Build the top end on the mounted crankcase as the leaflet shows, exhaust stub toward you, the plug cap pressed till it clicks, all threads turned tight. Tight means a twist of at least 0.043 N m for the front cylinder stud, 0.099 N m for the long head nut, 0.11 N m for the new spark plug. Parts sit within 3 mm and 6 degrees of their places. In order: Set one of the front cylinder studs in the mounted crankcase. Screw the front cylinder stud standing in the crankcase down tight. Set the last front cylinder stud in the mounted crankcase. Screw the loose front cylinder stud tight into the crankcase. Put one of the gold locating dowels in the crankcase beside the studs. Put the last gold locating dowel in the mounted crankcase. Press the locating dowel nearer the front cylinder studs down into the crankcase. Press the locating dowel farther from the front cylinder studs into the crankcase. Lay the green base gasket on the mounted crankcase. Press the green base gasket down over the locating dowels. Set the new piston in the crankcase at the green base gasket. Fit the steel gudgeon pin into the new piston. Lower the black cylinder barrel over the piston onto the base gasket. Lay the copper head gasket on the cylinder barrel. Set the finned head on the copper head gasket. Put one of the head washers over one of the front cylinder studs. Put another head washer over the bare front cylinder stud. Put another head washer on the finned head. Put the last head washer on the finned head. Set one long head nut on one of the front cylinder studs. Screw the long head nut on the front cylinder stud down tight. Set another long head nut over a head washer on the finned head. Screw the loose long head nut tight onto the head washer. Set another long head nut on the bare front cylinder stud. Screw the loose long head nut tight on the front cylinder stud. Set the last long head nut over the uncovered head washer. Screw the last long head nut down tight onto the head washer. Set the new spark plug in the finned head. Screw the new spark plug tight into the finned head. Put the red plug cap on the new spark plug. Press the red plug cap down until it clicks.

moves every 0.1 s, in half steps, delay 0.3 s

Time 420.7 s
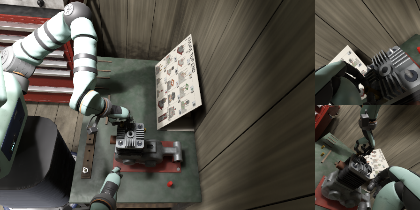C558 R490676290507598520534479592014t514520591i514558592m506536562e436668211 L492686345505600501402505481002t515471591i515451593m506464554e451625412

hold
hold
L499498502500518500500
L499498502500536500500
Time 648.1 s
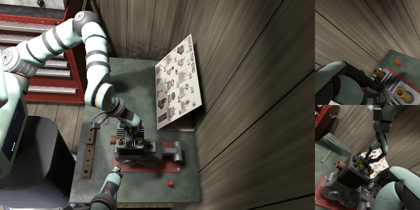C558 R491677290507598520534479592014t514520591i514558592m506536562e436668210 L500680336499600501406499534003t515469604i520453605m504454605e457640418

L497496501500616500500t497488495i498506498
L497496501500618500500
L496496500498610499500
L495496502498586499500
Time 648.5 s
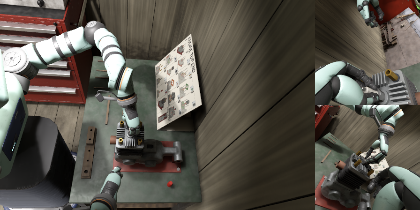C558 R491677290507598520534479592014t514520591i514558592m506536562e436668210 L500680336499600500466499594002t514469604i521453605m504454605e462657419

L495496502501564498500
L495496502501554498500
L493494501503550499500t497490496i499505498e510524430
L495496502503496499500t499495498i499502499m500502499e509556469
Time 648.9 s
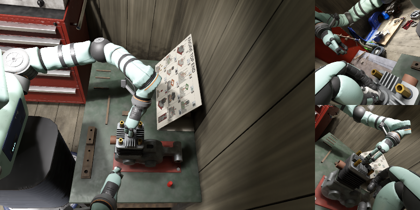C558 R491677289507598520534479592014t514520591i514558592m506536562e436668210 L500680336499600499538501592002t514469604i520453605m504454605e466661407

L495498502503426499500t501500500i500499500m500499500e499556539
L496496505503390499500t501500500i500498500m500498500
L497496503501382498500t502501500i500497500m500498500
L497498501501382498500t501502499i500497500m500499499e483492560
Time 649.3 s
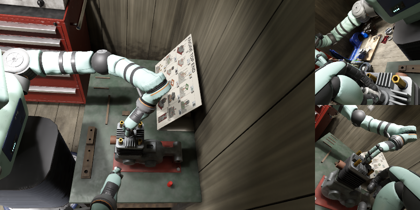C558 R491677289507598520534479592014t514520591i514558592m506536562e436668210 L500680336499600500547501588003t513470604i520454605m504454605e467669404

L499498502500382500500t500504500i500495501m500496500
L499498502498382499500i500495500m500495499
L497496501499384497500t499503501m501495500e493430497
L498496499500384500500i500498500m501498500
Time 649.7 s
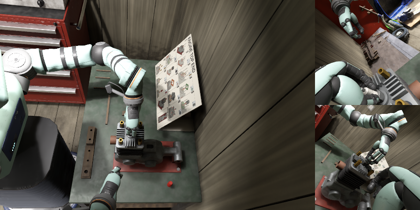C558 R490676290507598520534479592014t514520591i514558592m506536562e436668210 L500680336499600501462499592008t514471604i520451605m504450605e464667417

L498496499498382499500t499498500i500500501m501501500
L497496501498382499500t500494500i500503501m500505500
L497496501500382500500t500494500i500505500m500505500
L499496502502382501500t500495500i500506500m500505500
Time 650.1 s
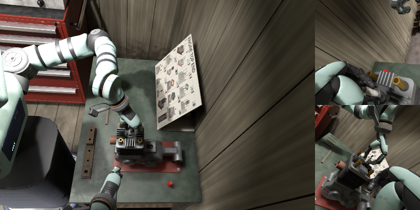C558 R490677290507598520534479592014t514520591i514558592m506536562e436668211 L500680336499600500404499529016t513475605i520446605m505445605e462648413

L497496501503384499500t500500499i500506500m500505500
L497498501503384499500t501500499i500506500m500505500e445424359
L498496504500388500500i499503500m500505500e438444356
L499492502499462497500t501499500i499500499m500505500
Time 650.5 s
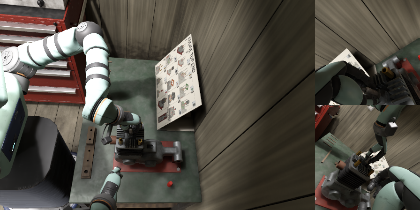C558 R490677289507598520534479592014t514520591i514558592m506536562e436668211 L500680336499600500418499443007t512471605i520451606m505451605e456628391

L497492501499556497500t501494499i499503499m500501499
L498496506500606500500t501490498i499507498m500504497
L498498504500618500500t501486495i498510497m500505496
L497498501498618499500t501486495
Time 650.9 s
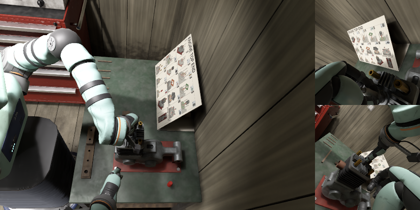C558 R490677289507598520534479592014t514520591i514558592m506536562e436668211 L500680336500600500452500412006t513472605i520453606m505454607e449619380

L496496500497618501500t499485494i497510496
L497496501500618500500t497486495m500504499
L498496499500618500500i497512495m500503499
L496496500500618500500
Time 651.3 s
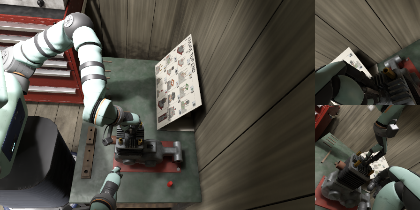C558 R490676290507598520534479592014t514520591i514558592m506536562e436668211 L500680336500600500402500481002t516470604i521453606m505456604e455630406

L496496500498618499500t493488495i497513495m500499500
L496496500498618499500
L496494498500618500500t491490496m500497501
L496494498500618500500t496490496i496511496m500501499
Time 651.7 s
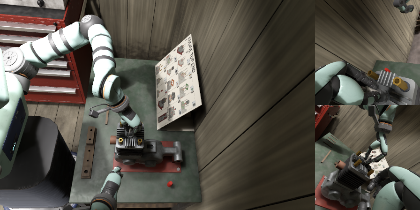C558 R491677290507598520534479592014t514520591i514558592m506536562e436668210 L500680337499600501423499564000t519467604i521453606m505459603e459649422

L496496498500616500500
L495496496500598500500
L493494497501572498500
L492494499501560498500
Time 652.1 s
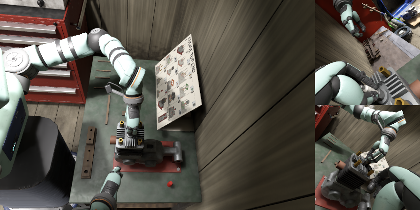C558 R491677290507598520534479592014t514520591i514558592m506536562e436668210 L500680337499600500501500600000t515466603i522452607m504461602e464661414

L490494498503556499500e510512430
L492494499503544497500e509534430
hold
L491496501
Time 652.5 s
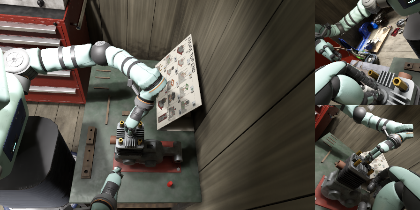C558 R491677290507598520534479592014t514520591i514558592m506536562e435668210 L501680337499600499553501585000t517466603i521452607m504464601e467662401

L493496501501502498500
hold
hold
L495496502500500500500
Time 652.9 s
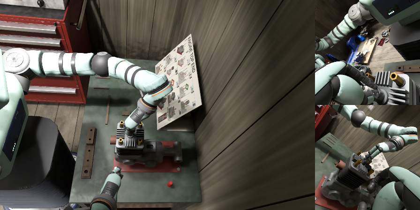C558 R491677289507598520534479592014t514520591i514558592m506536562e435668210 L501680336499600499564501577000t518466603i521453607m504465600e468665397

hold
hold
hold
Lt497495499i498507498m500498502
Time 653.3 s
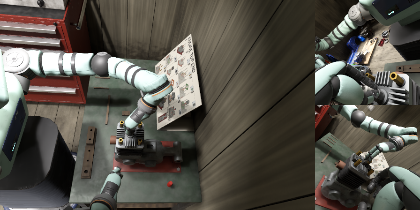C558 R491677289507598520534479592014t514520591i514558592m506536562e435668210 L501680337499600498564502577000t518465603i521452607m504465600e468665397

Lt500499500i500501500m500499500
Lt500501500i500499500
Lt500502500i500499500m500498500
Lt499502500i499498500m500497501
Lt499503500i499498500m500495501
Lt497509500i500491498m500484503
Lt495516501i500484498m501473505
Lt495514501i499488498m501469504
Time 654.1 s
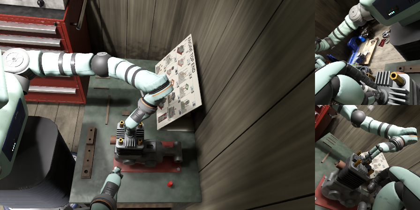C558 R491677289507598520534479592014t514520591i514558592m506536562e435668210 L501680336499600498564502576000t519468603i521449607m504464600e468665397

Lt496508501i499495499m502474502
Lt498502500i499501500m501494501
Li500502500m500504501
L497498501503484499500m500508501
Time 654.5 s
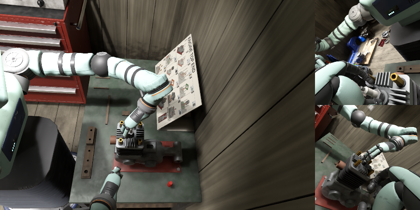C558 R490676290507598520534479592014t514520591i514558592m506536562e436668210 L500680336499600498564502576035t514482604i520437605m505434604e468665397

L496496500503444499500i500501500
L493494501503410499500t499500500
L494494504501398498500
L497496503498396499500
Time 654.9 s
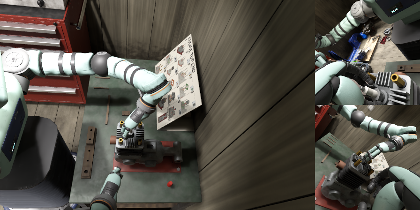C558 R491677289507598520534479592014t514520591i514558592m506536562e436668211 L500680336500600500549500587032t513482604i520438605m506438605e468667401

L497498501498396499500e483494554
L497498501498396499500
L497498501498398499500
L498500499498398499500
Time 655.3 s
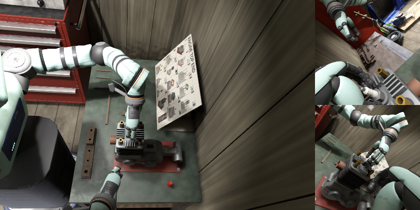C558 R490676290507598520534479592014t514520591i514558592m506536562e435668210 L500680336500600501473499596031t513482604i520439605m506439605e464668416

L498502499499396502500e497436481
L497502501499396502500
L497502501498396499500
L497502501501396498500
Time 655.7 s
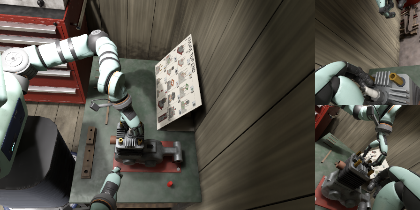C558 R490677290507598520534479592014t514520591i514558592m506536562e436668211 L500681336499600501413499549031t513482604i520439605m506439605e462656418

L497504501500396500500
L497504501500396500500
L497502501500396500500
L497502501502396501500e459436378
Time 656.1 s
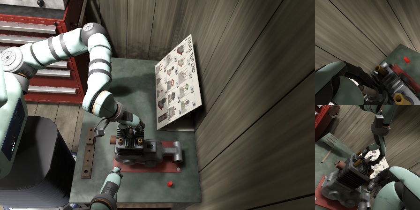C558 R490677289507598520534479592014t514520591i514558592m506536562e436668211 L500682336500600500404500472031t513482604i520439605m506439605e460637403

L497500501502396501500e445444365
L497498501499412497500e452470384
L497496501499452497500
Lt501497500i500504500m500504500
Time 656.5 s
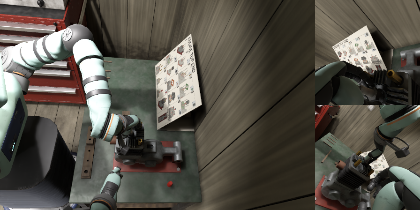C558 R490677289507598520534479592014t514520591i514558592m506536562e436668211 L500683336499600501453500412030t512482604i520439605m506439605e451622378

Lt500496500m500505500
Li500504500
Lt500497500i500504500m500505500
Lt500499500i500504500m500505500
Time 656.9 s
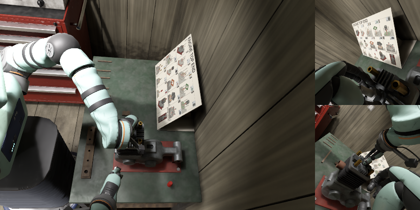C558 R491677290507598520534479592014t514520591i514558592m506536562e436668211 L500683336500600500472500404026t513480604i520442605m506441605e447621370

Lt500502500i500505500m500505500
Li500505500m500505500
Lt501495499i500502499m499503499
Lt503472490i498512495m499512494
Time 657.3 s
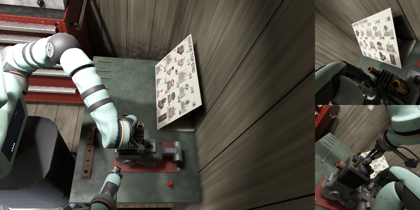C558 R490677289507598520534479592014t514520591i514558592m506536562e436668211 L500683336500600500472500404020t513478604i520446605m506446605e447621370

Lt506455474i496521489m498521487
L497498501500506500500t508452466i496525487m498524484
L497496503500524500500m498525484
L496496505498538499500t508454466m498528482
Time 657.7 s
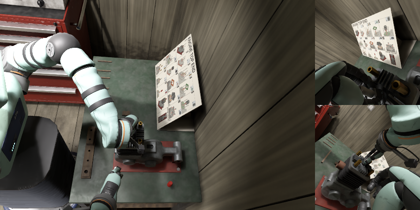C558 R490677289507598520534479592014t514520591i514558592m506536562e436668211 L500683336500600500472500404013t513475603i521450604m505449605e447621370

L496496505498542499500i495524487m498527482
L496496505500544500500
L497496503500544500500
L497496503500544500500
